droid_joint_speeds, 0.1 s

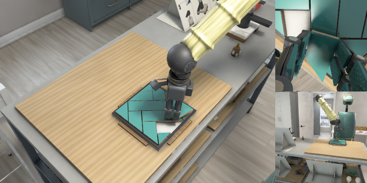R joints 143 26 34 130 -61 -46 38, 543 -113 946, 0 -1 -100, 51 -86 1, 46. Torso joints 587. Base. Camera 244 398 1675, 45 -49 -74, -72 -69 2

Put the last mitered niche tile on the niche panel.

[-0.19, -0.21, 0.24, -0.03, -0.10, 0.03, -0.35, 0.68, 0.003, 0.000, 0.000, 0.00]
